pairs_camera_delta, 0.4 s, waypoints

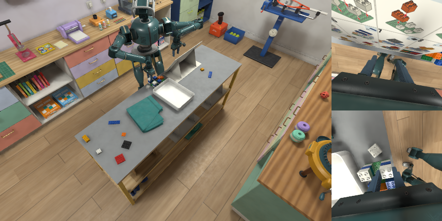R -154 -313 1795, 0 61 79, -73 -55 42, 30. L 101 -573 1869, -1 61 80, -69 57 -44, 54. Base. Camera 2114, 1 -60 -80

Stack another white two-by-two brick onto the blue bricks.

R: position x=+0 y=+6 z=+8 rotation rx=+0.5 ry=+0.1 rz=-0.7 grip=-8 | L: position x=+0 y=+0 z=+0 | base forward=+0 left=+0 turn_left=+0.0
